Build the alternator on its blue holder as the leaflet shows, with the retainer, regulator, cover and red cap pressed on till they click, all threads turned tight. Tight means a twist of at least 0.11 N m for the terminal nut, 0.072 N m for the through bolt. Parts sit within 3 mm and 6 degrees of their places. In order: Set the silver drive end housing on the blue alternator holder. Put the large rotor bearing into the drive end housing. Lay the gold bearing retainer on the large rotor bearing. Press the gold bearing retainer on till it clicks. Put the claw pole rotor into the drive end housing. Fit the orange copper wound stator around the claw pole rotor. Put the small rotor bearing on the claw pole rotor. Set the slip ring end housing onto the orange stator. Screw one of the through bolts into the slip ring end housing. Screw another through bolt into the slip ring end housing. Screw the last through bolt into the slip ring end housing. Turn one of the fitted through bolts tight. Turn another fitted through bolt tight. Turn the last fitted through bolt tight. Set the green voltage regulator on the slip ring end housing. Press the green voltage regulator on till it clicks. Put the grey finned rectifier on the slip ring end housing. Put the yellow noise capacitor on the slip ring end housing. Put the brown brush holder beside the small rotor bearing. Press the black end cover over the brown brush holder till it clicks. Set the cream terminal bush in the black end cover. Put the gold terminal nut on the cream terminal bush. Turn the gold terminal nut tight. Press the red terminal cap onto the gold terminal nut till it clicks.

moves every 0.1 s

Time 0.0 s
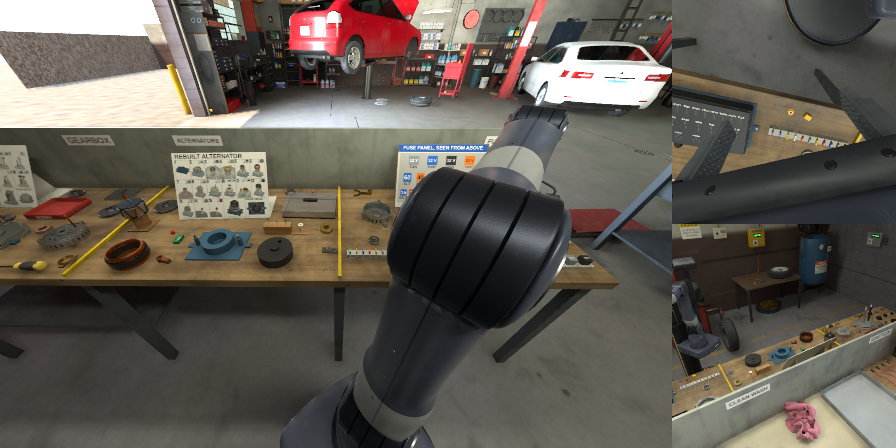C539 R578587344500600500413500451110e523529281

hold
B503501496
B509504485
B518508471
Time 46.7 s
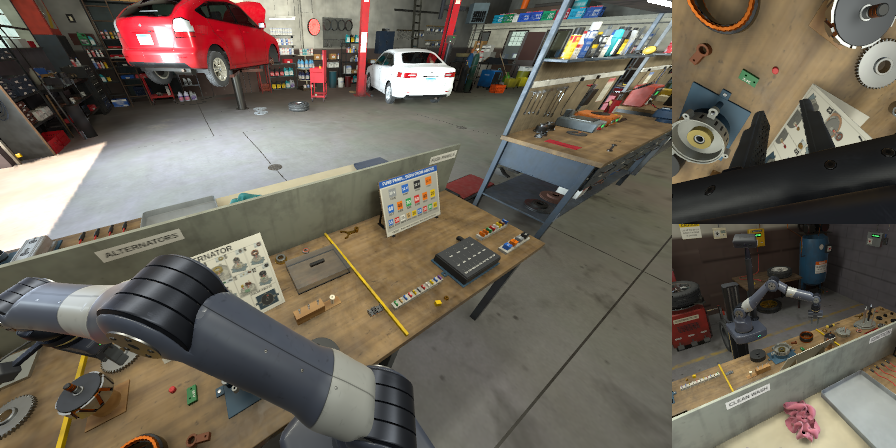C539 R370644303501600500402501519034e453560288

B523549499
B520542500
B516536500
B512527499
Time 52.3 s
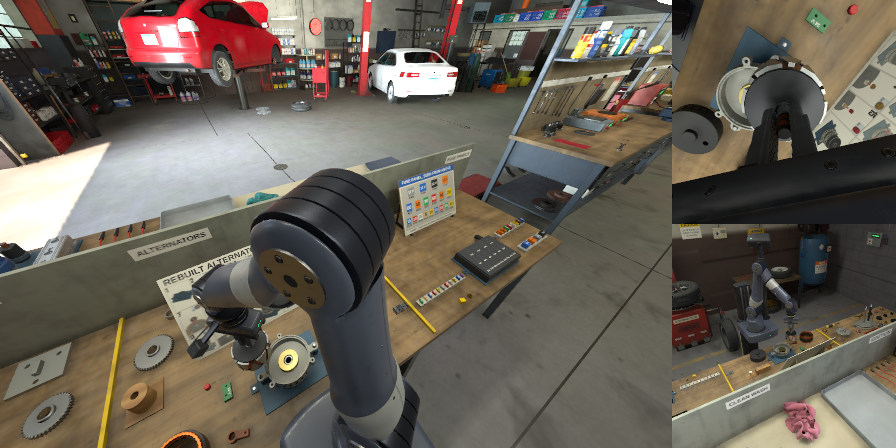C539 R446649314500600500402500518015e497532284

R553496511
R541502508
R527508506
R514507504
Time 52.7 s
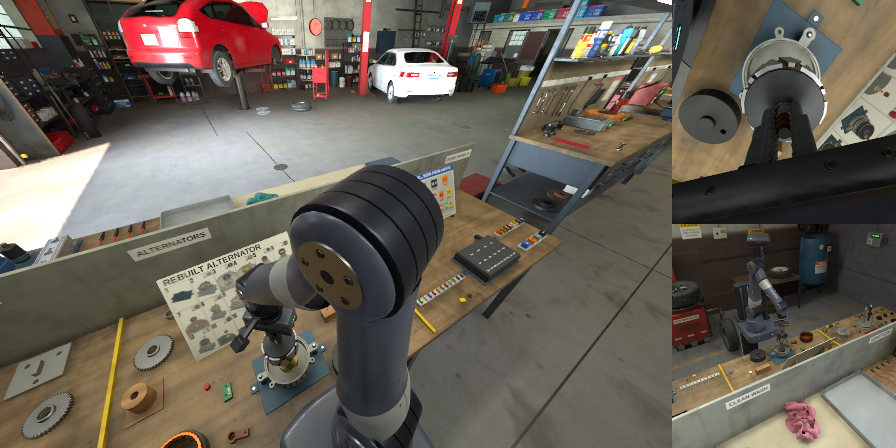C539 R461653317500600500402500518015e504530283

R507501502
hold
R502495500
hold
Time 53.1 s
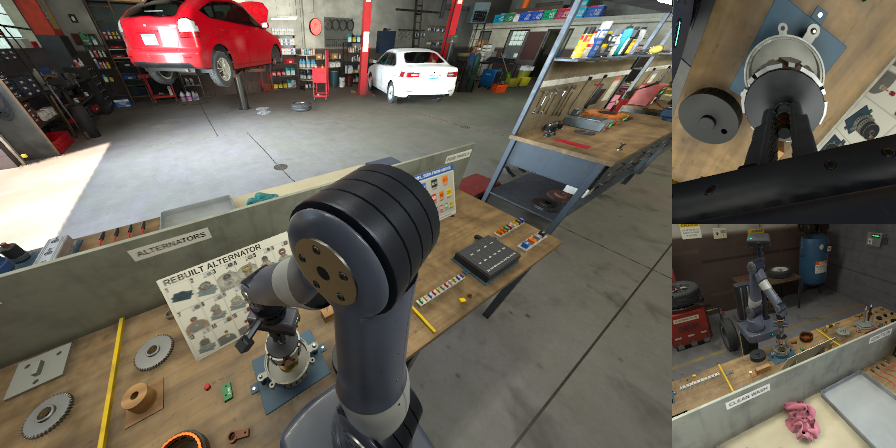C539 R462654318500600500402500518015e504530284

R501494500
hold
R500496500
R501499500
R501500499
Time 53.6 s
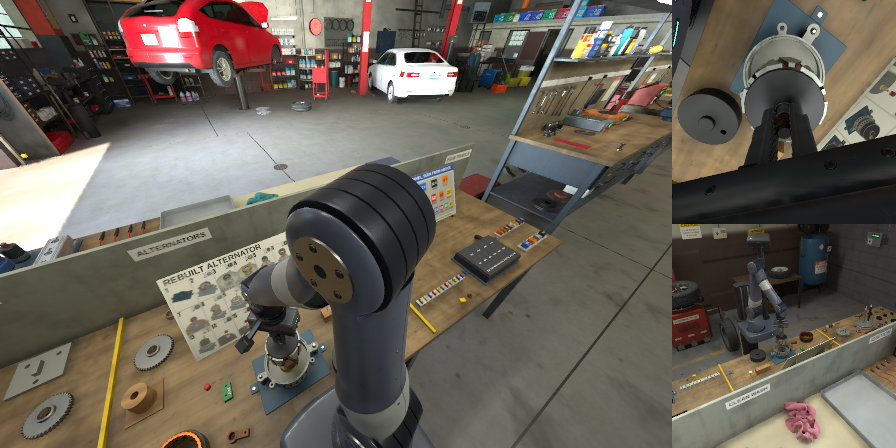C539 R462655318500600500402500518015e503530284

R501500499499500500500
R501500500
R501500500
R501500500
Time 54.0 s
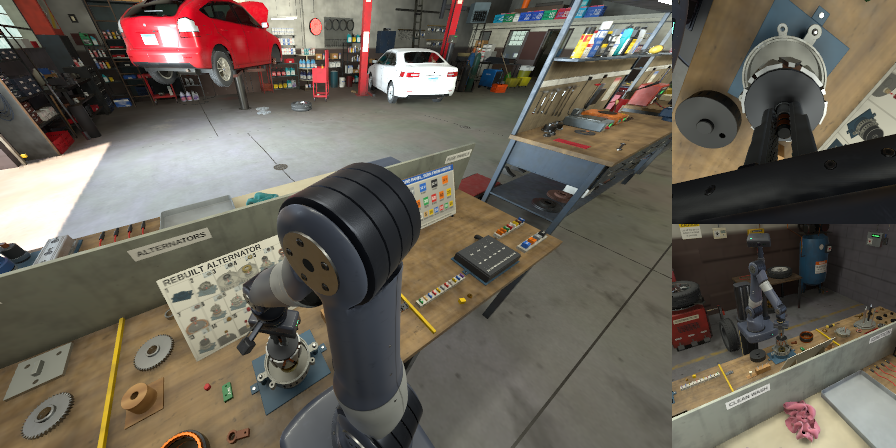C539 R462658317500600499402500518015e501531286

R501499500
R501499500
R502499499
R502500499
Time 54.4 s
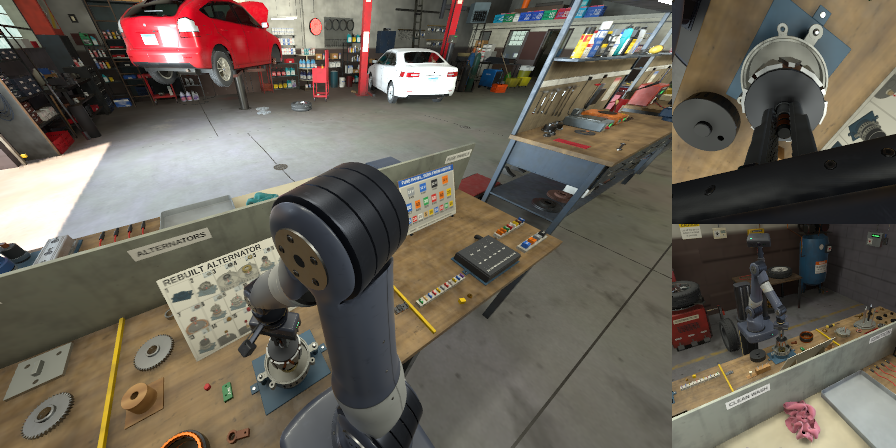C539 R462660317500600499402501518015e499532288

R501500500
R501500500
R501499500
R501500500
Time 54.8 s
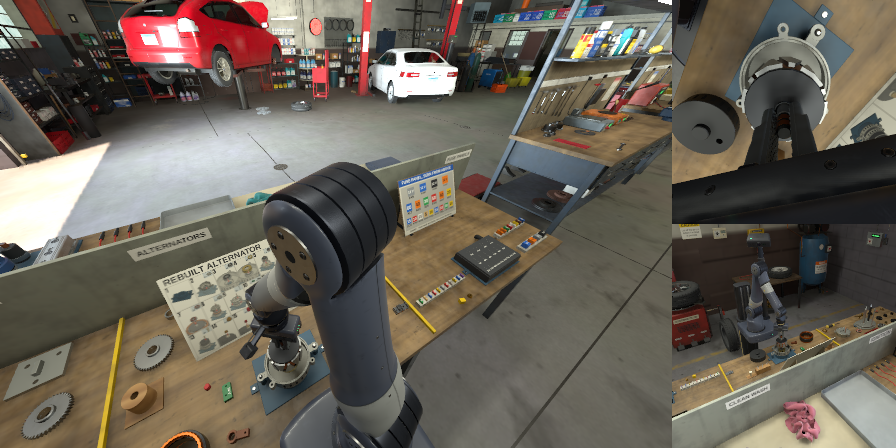C539 R462663317500600499402500518015e497532290

R501500500
R501499500
R501499500
R501500500
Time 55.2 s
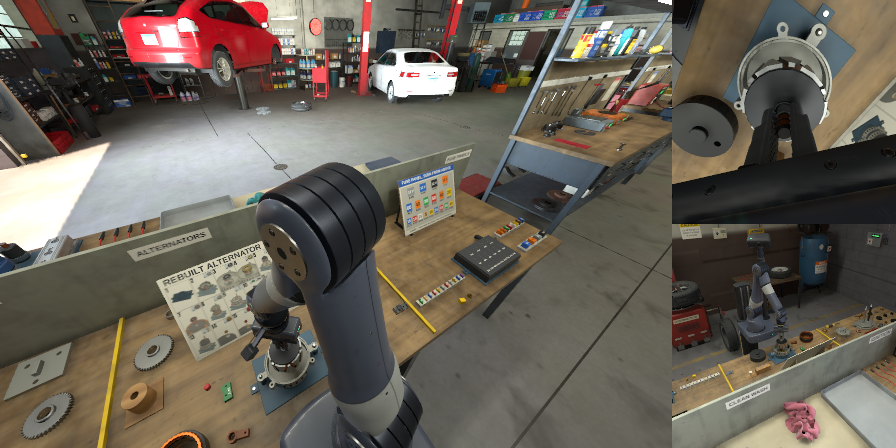C539 R462665318500600499402500518015e495533291

R501500499
R501499499
R501499500
R501500500
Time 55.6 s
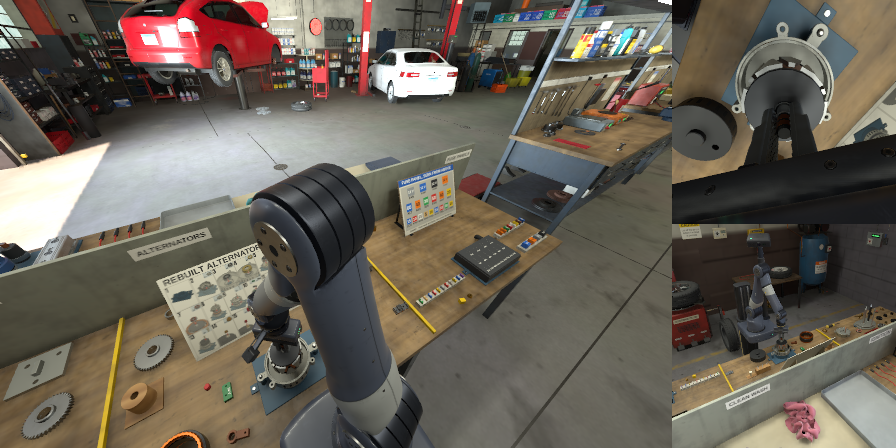C539 R462668317500600499402500518015e493534293

R501500500
R501499499
R501499499
R501500500
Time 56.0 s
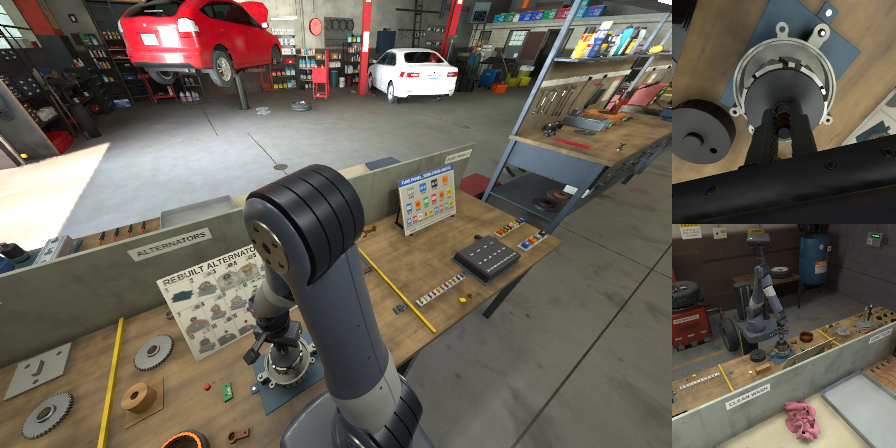C539 R462670317500600499402501518015e491535295

R501499500
R501494500
hold
hold
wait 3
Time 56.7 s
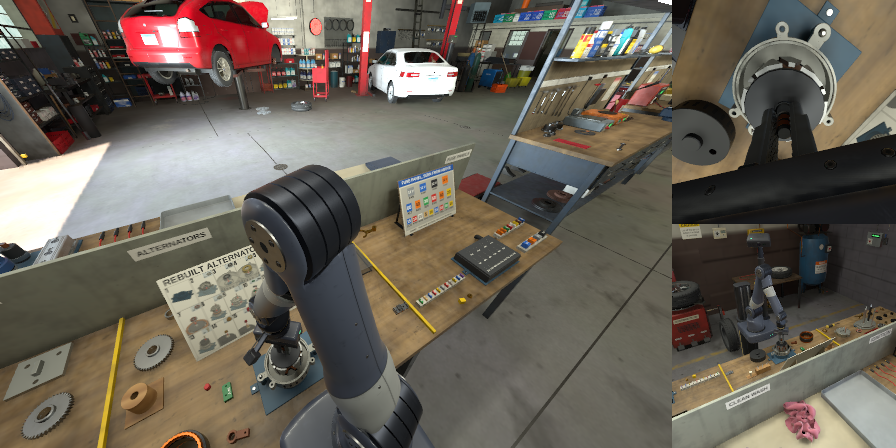C539 R462671317500600499402501518015e490536295

R501500500500500500510
R501500500500500500509
hold
hold
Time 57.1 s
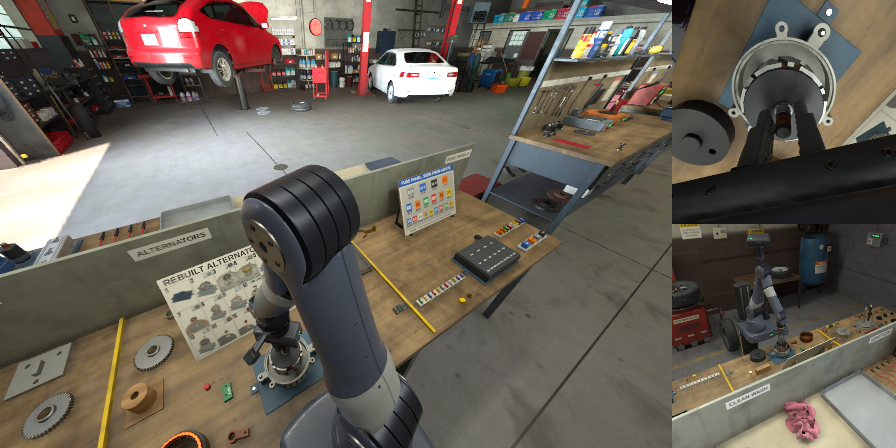C539 R462671318500600499402501518024e490536296

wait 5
R501500499
hold
hold
R501484500
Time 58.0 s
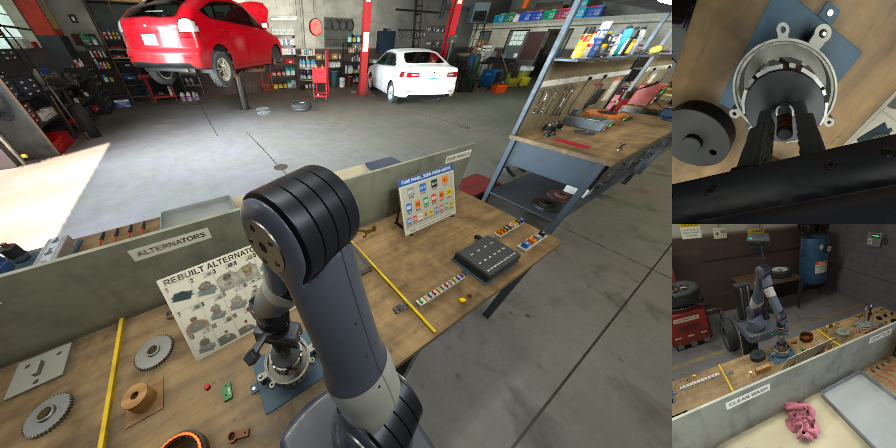C539 R462671317500600499402501518024e490536296

R499470498
R490469489
R479477479500500500540
R471493472500500500540
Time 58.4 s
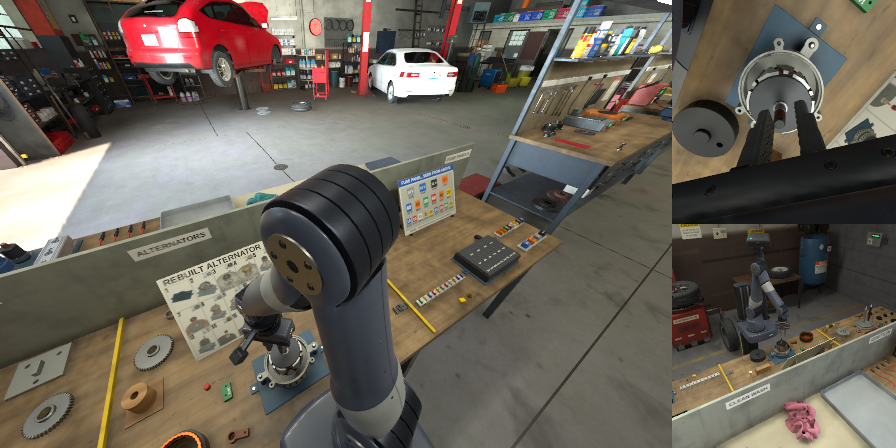C539 R457659313500600499402501518029e497532286

R466508468500500500538
R465516466
R465519466
R465519466500500501500
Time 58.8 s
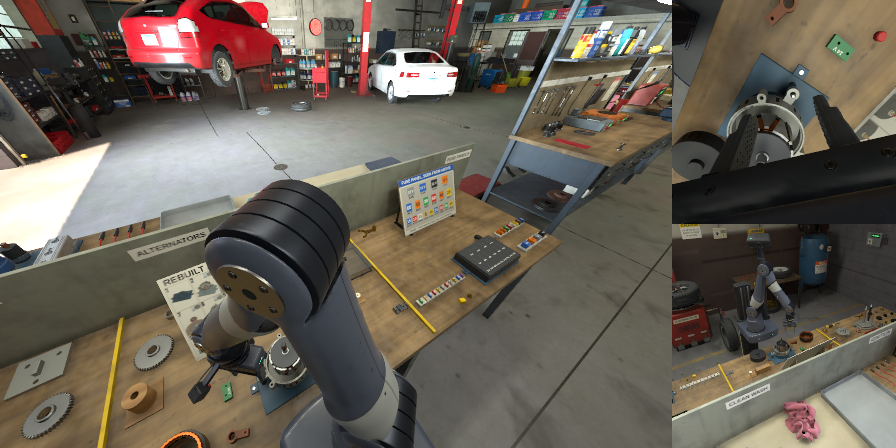C539 R442665299501600500402501518065e485535284

R465519467
R465520466
R465520466
R466519467
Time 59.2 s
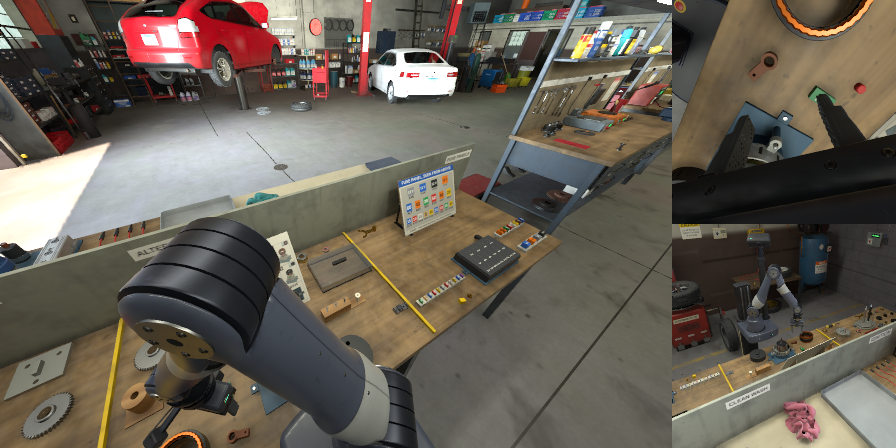C539 R427673284501600500402501518067e470542279

R466519467
R465519466
R467518468
R473516473
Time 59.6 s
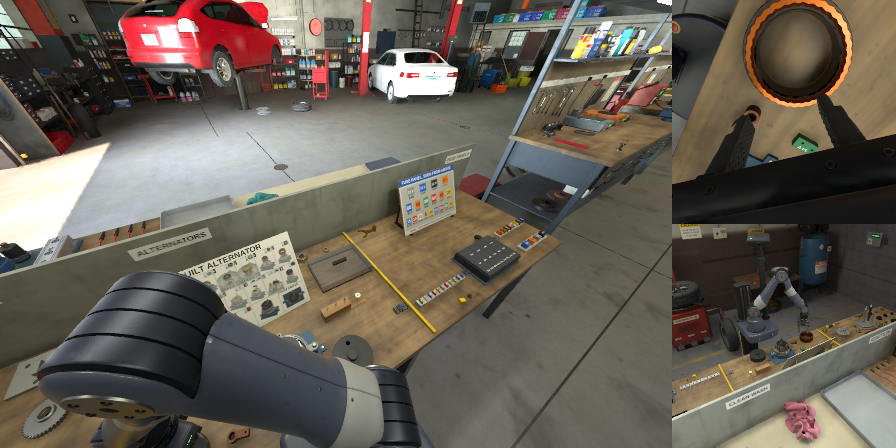C539 R412681270501600500402501518067e457551272

R480512480
R487507488
R494503494
R499501498
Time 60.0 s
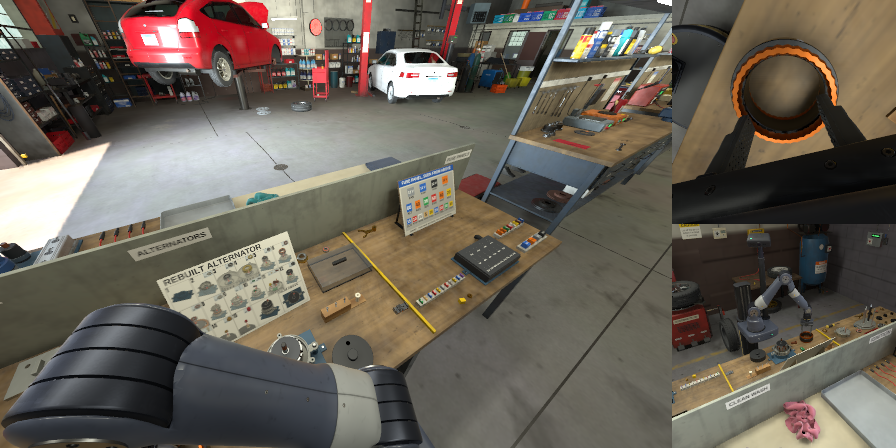C539 R405685264501600500402501518067e452556268

hold
hold
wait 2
R500499501
hold
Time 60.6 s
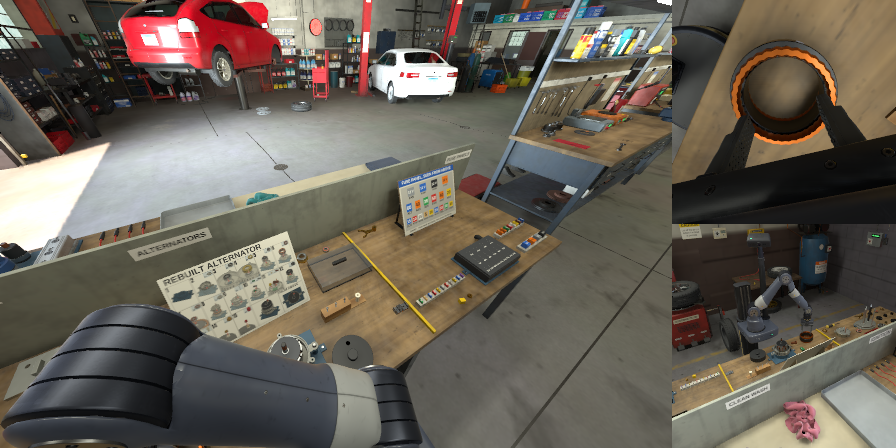C539 R405685264500600500402500518067e452556268

hold
hold
R501507500
R501515499
R501516499
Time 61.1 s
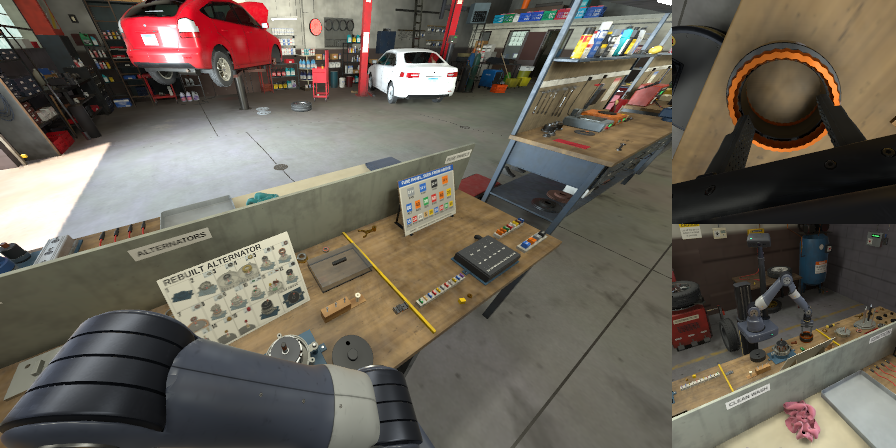C539 R405689264501600500402501518067e450558268

R501512500500500500540
R501506501500500500540
R501502501500500500540
R501499500500500500533
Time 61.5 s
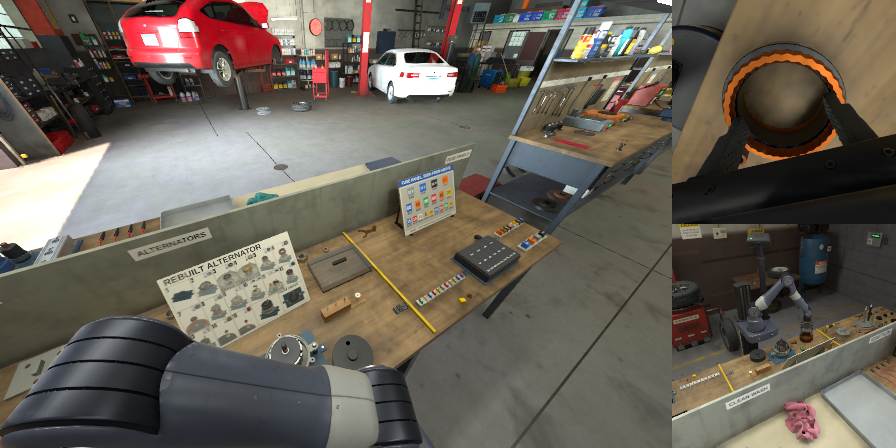C539 R405692264501600500402501518079e448560268

hold
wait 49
R501482500
R503464502
R509453510500500501500
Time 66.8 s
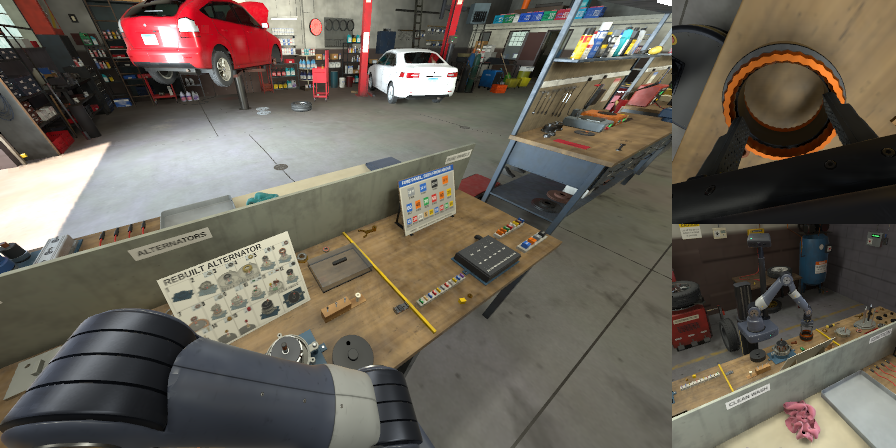C539 R406685264501600500402501518079e452556268

R519455518
R527462526
R532469530
R534472533
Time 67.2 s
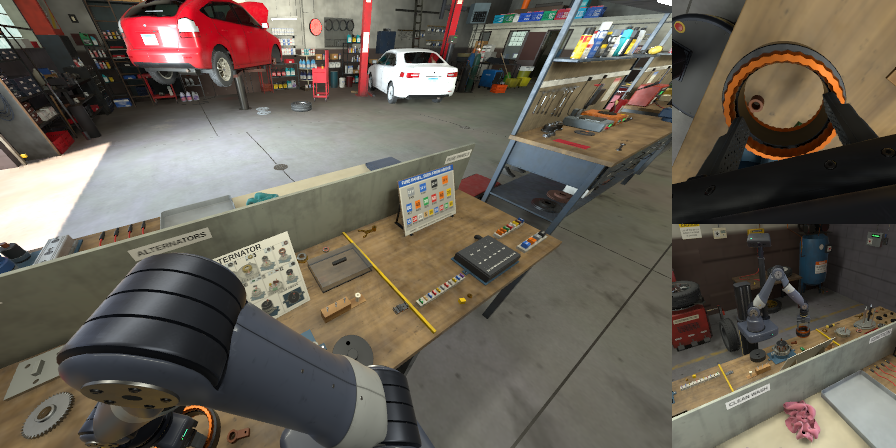C539 R416670274501600500402501518079e467544274

R535471533
R534471532
R534472532
R534472533
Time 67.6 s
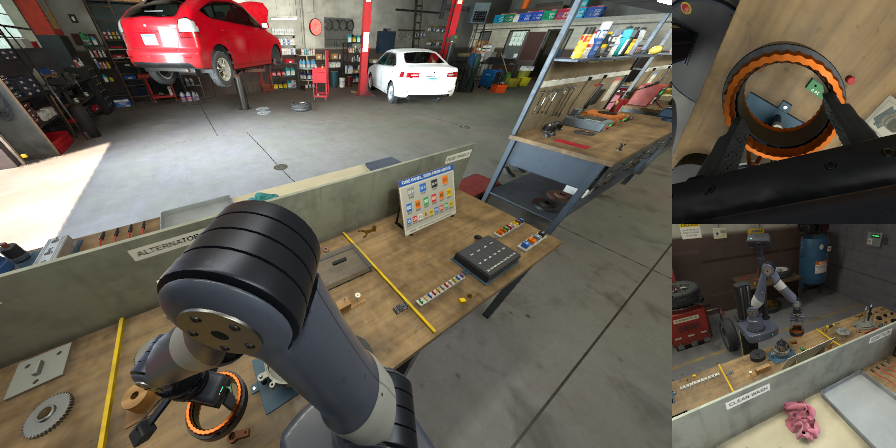C539 R431659288500600500402500518079e484535279

R535472532
R535472533
R535474533
R535480534
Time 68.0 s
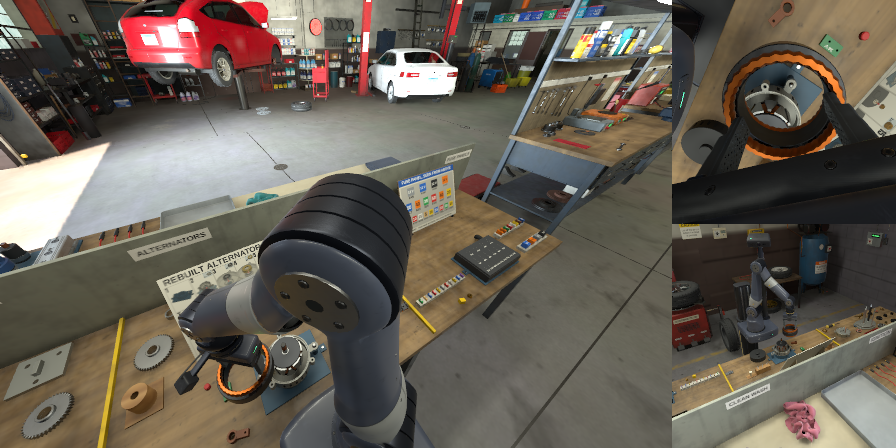C539 R446649302500600500402500518079e501530280

R537488536
R535502535
R531514529
R519523518500500500500
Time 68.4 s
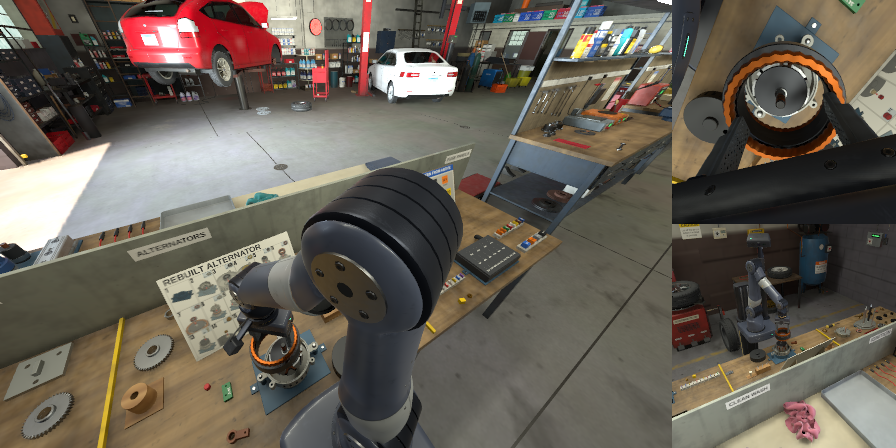C539 R461650316500600500402500518079e506530281

R507524507
R500516501
R500507500
hold
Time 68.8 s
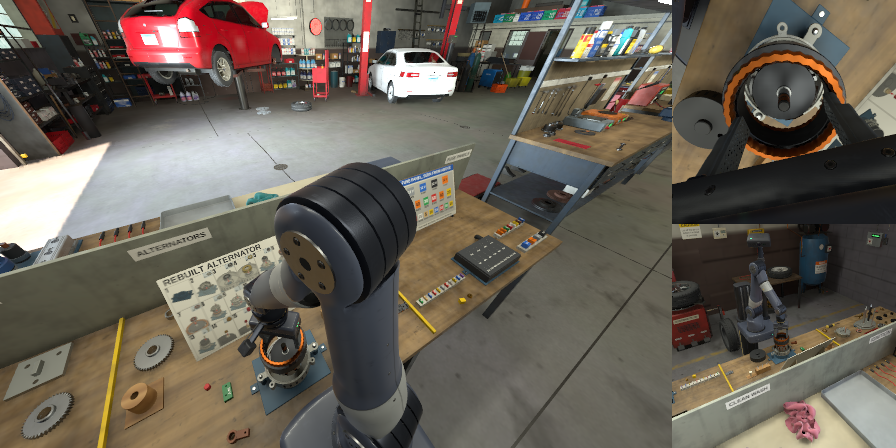C539 R462659318500600500402500518079e500531287

R501497500
hold
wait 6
R501497500
R501499500500501501500
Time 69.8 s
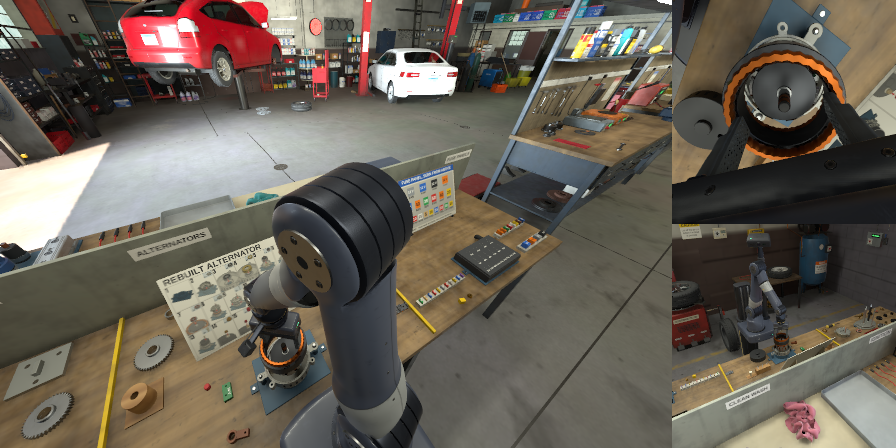C539 R462659318500600500402500518079e500531287

R501500500
R501501500499500500500
R501502500
R501502500
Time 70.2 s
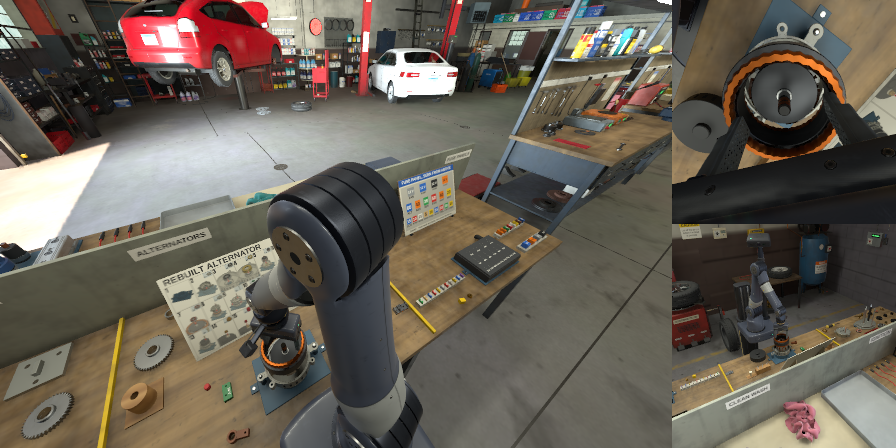C539 R462662318500600499402500519079e498532289

R501501500
R501501500
R501502500
R501502500
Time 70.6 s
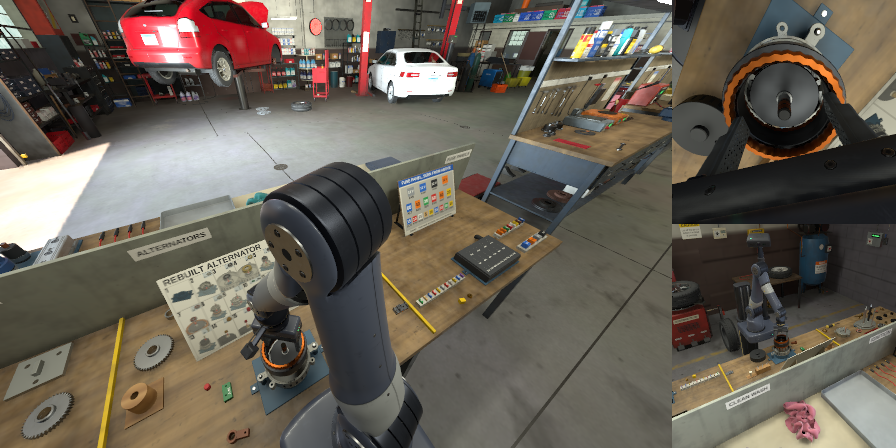C539 R462664318500600499402500519079e496533291

R501502500
R501502499
R501501499
R501501500
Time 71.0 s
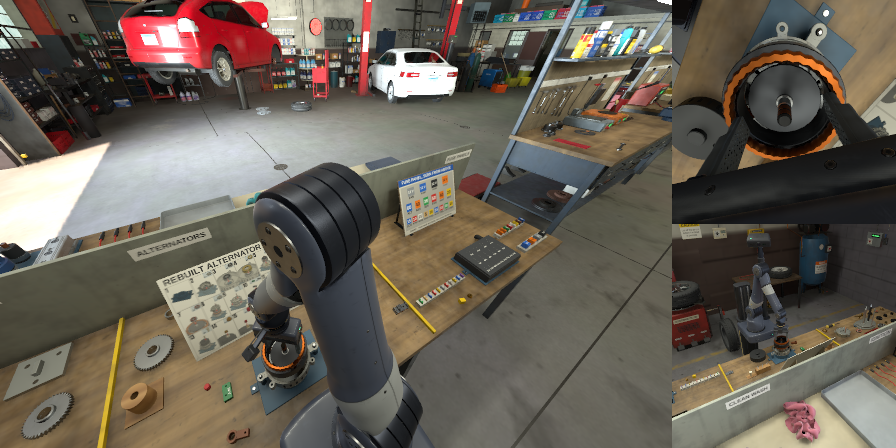C539 R462666318500600499402500519079e494534292

R501502500
R501502500
R501502500
R501501500
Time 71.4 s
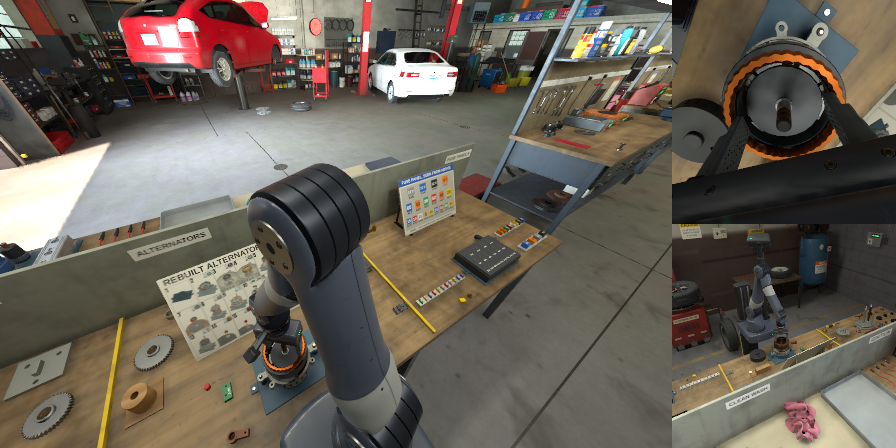C539 R462669318500600499402500519079e492535294

R501501499
R501502499
R501502500
R501502500
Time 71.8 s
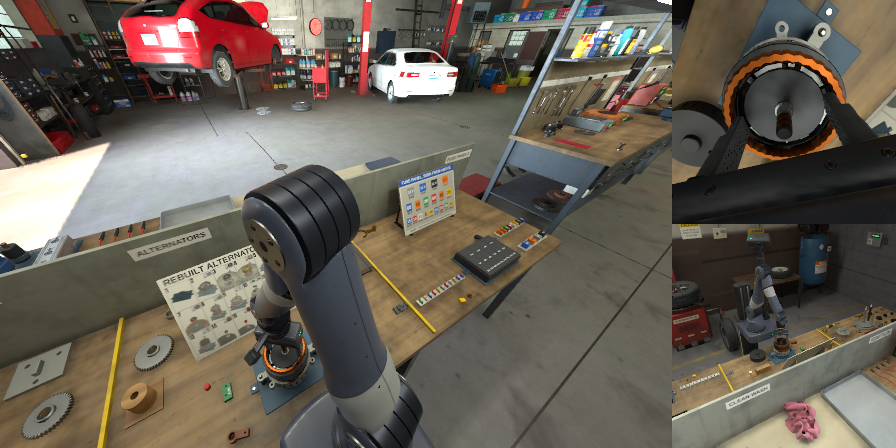C539 R462671318500600499402500519079e490536296

R501501500
R501502499
R501502500
R501501500
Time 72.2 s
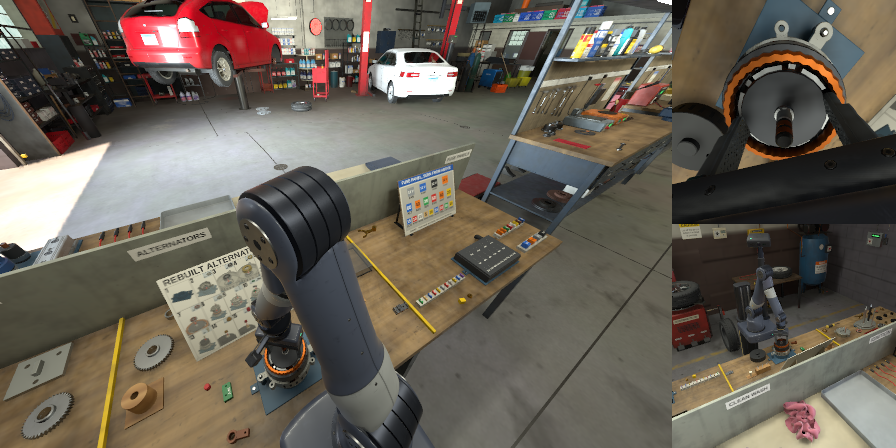C539 R462674318500600499402500519079e488537298

R501503500
R501505500
R501500500
hold
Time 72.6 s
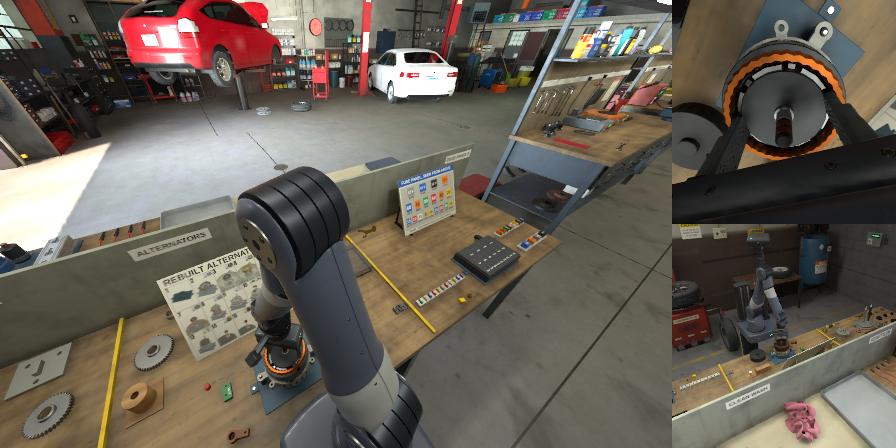C539 R462674318500600499402500519080e487537298

hold
hold
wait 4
R501500500500500500490
R501499500500500500490
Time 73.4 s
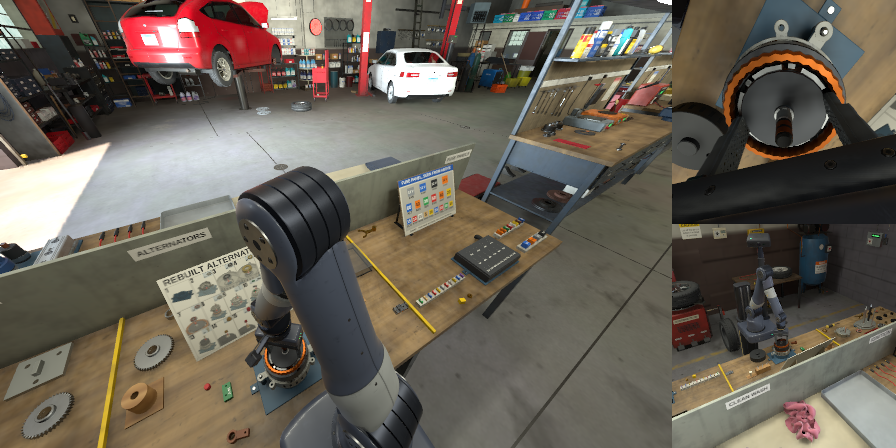C539 R462674318500600499402500519074e488537298

R501499500500500500490
hold
hold
hold
R501484500
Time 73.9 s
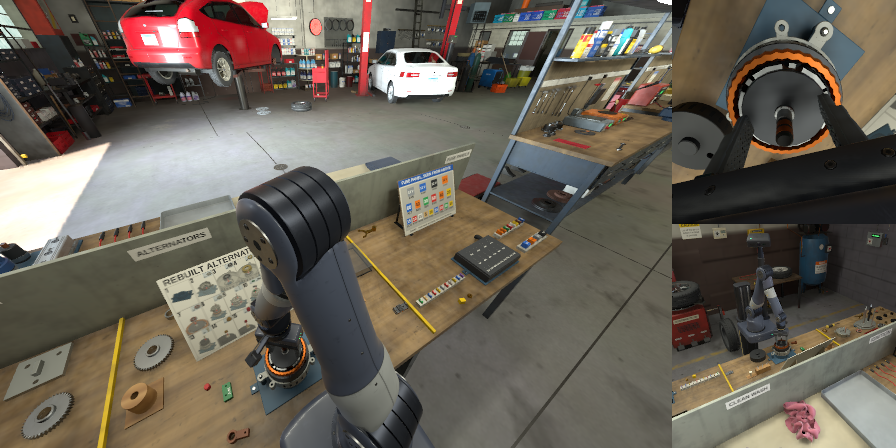C539 R463673318500600499402500519069e488537297

R501469501500500500503
R504465509501499500500
R507470521502499500478
R510485535502499500500
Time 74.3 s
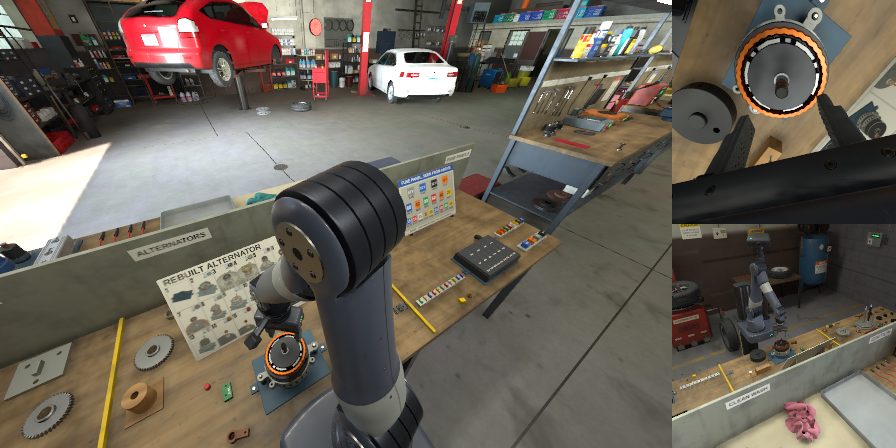C539 R464659324500600501402499518062e499532290

R512502546502498500500
R513510550503498500500
R514511551504498500500
R515511550504497499500
